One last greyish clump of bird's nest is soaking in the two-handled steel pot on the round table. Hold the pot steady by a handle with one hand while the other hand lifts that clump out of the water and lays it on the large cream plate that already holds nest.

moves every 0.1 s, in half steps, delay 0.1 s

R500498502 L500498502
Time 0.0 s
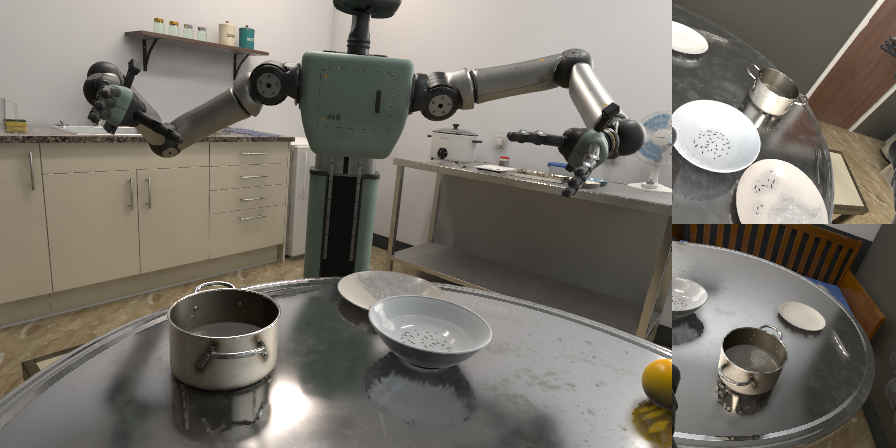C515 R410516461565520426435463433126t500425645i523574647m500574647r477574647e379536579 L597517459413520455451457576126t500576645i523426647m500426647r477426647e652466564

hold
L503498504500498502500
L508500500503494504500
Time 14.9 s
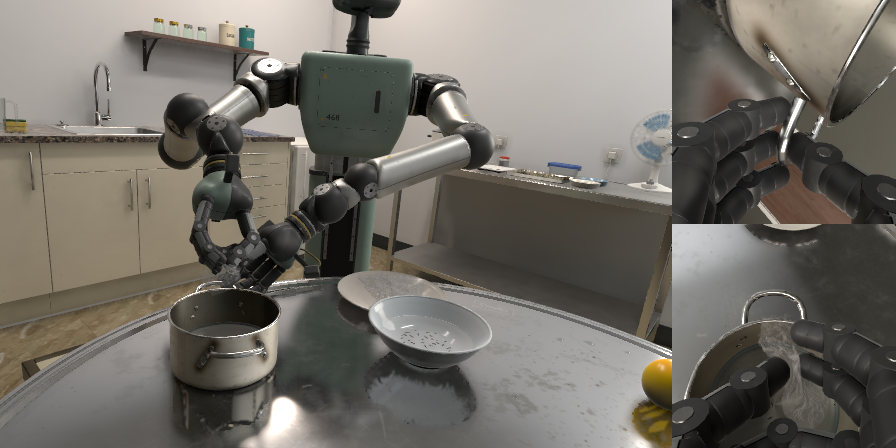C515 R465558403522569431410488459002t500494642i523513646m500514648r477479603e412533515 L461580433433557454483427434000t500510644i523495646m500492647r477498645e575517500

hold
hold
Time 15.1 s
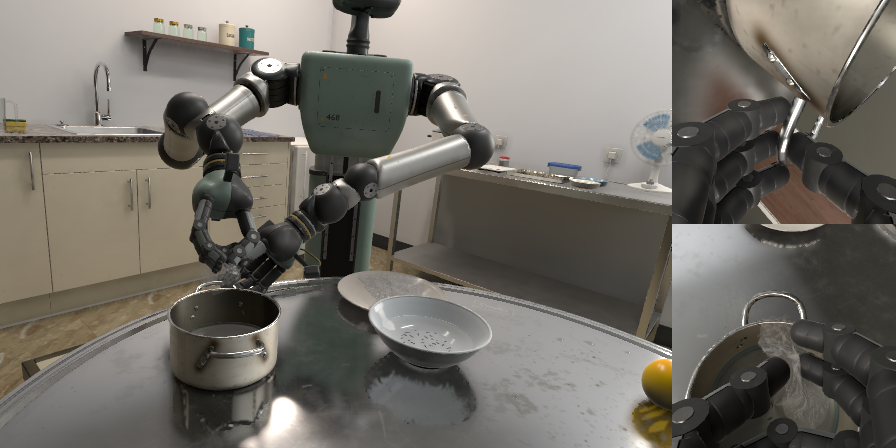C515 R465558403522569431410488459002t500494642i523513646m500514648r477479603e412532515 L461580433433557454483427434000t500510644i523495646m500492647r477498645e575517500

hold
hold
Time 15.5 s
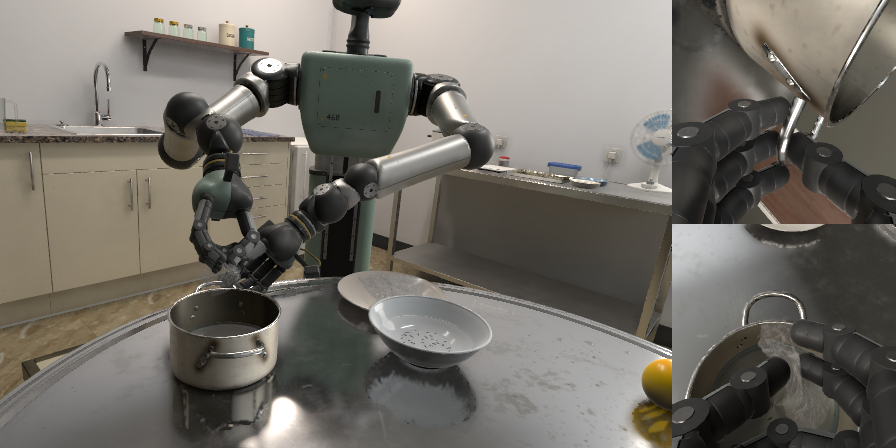C515 R465558403522569431410488459002t500495642i523513646m500514648r477479603e412532515 L461580433433557454483427434000t500510644i523495646m500492647r477498645e575517500

hold
hold
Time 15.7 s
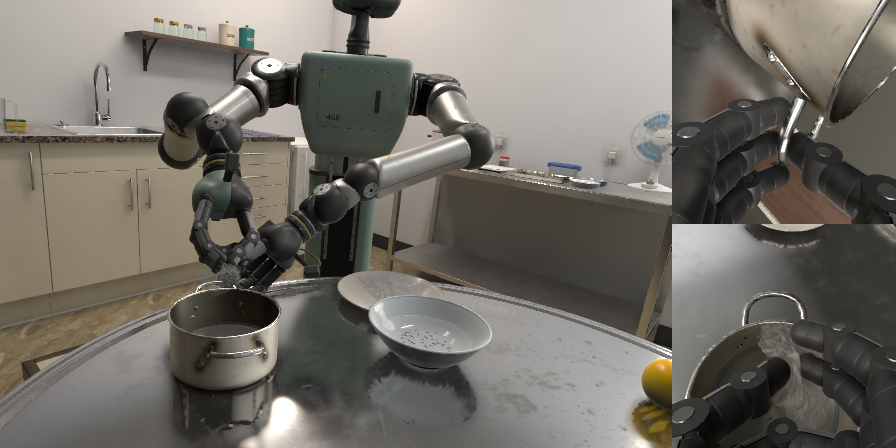C515 R465558403522569431410488459002t500495642i523513646m500514648r477479603e412532515 L461580433433557454483427434000t500510644i523495646m500492647r477498645e575517500

hold
hold
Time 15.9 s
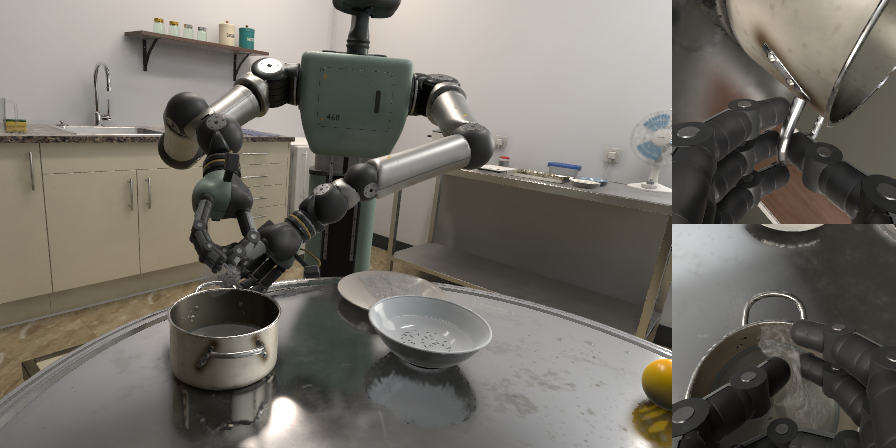C515 R465558403522569431410488459002t500495642i523513646m500514648r477479603e412532515 L461580433433557454483427434000t500510644i523495646m500492647r477498645e575517500

hold
hold
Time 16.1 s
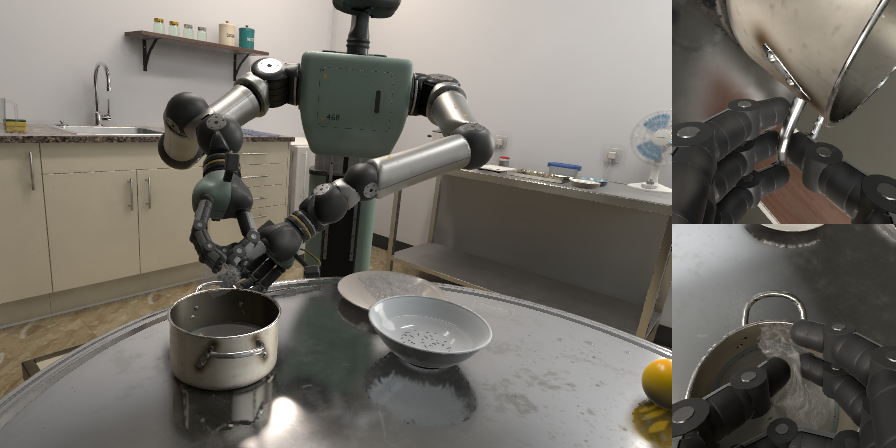C515 R465558403522569431410488459002t500495642i523513646m500514648r477479603e412532515 L461580433433557454483427434000t500510644i523495646m500492647r477498645e575517500

hold
hold
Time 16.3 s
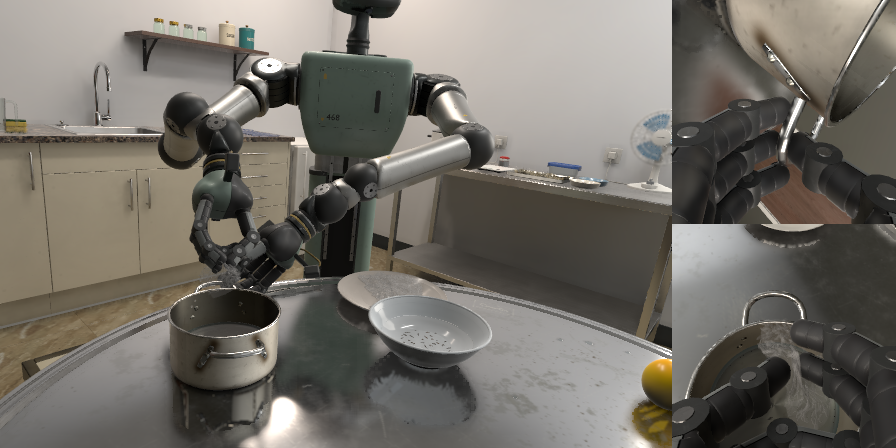C515 R465558403522569431410488459002t500495642i523513646m500514648r477479603e412532515 L461580433433557454483427434000t500510644i523495646m500492647r477498645e575517500

hold
hold
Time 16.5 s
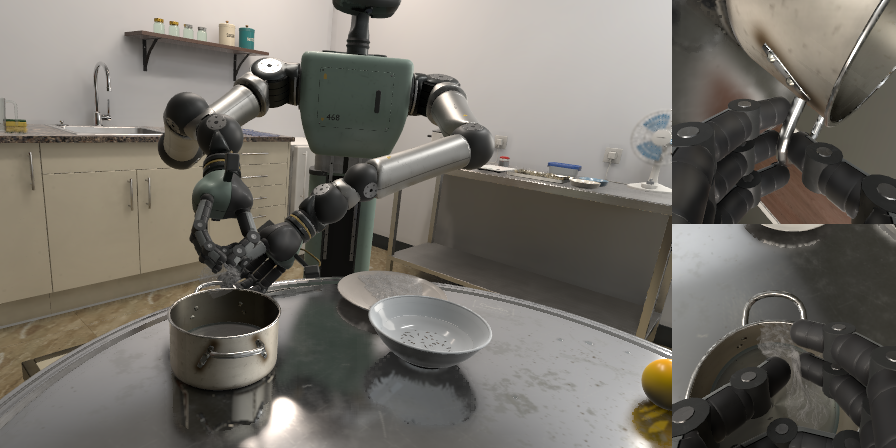C515 R465558403522569431410488459002t500495642i523513646m500514648r477479603e412532515 L461580433433557454483427434000t500510644i523495646m500492647r477498645e575517500

hold
Lt500488495i500506498m500512495r500507497
